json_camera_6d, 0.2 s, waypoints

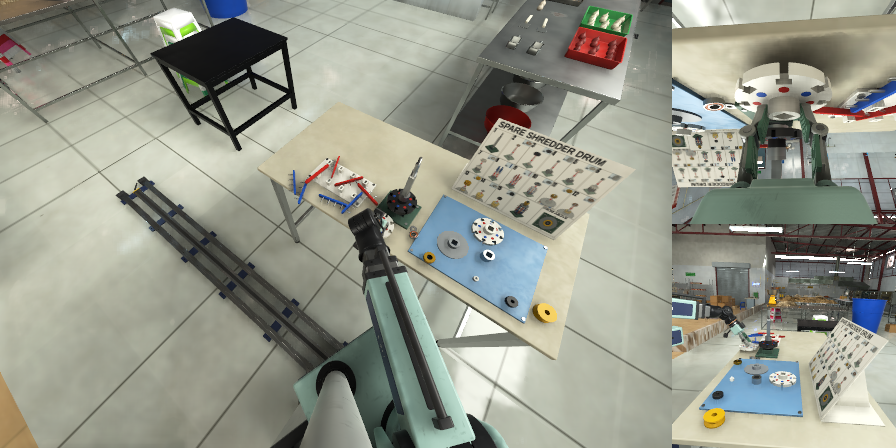R 166 -9 849, 38 -4 93, -79 -53 30, 40. Base. Camera 782, 0 -49 -87
{"arm": {"position": [0.166, -0.009, 0.849], "rotation": [-0.480, 0.847, 0.229, -0.792, -0.531, 0.302], "gripper": 0.040}, "base": [0.000, 0.000, 0.000]}

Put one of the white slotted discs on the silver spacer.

{"arm": {"position": [0.170, -0.041, 0.799], "rotation": [-0.497, 0.835, 0.235, -0.775, -0.549, 0.313], "gripper": 0.030}, "base": [0.000, 0.000, 0.000]}
